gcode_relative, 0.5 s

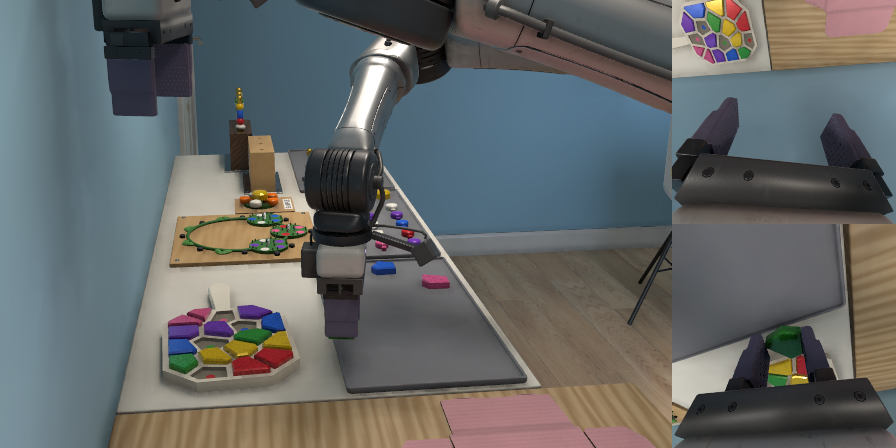R 461 -63 911, 0 0 -100, -7 100 0, 38. L 614 120 1212, 0 0 -100, 0 100 0, 94. Base. Camera 333 907 1345, 13 -94 -31, -99 -14 0

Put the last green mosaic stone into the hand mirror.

T1 G91 G1 X129.4 Y-5.5 Z-4.9 A0.1 B0.3 C-43.1 S30.7
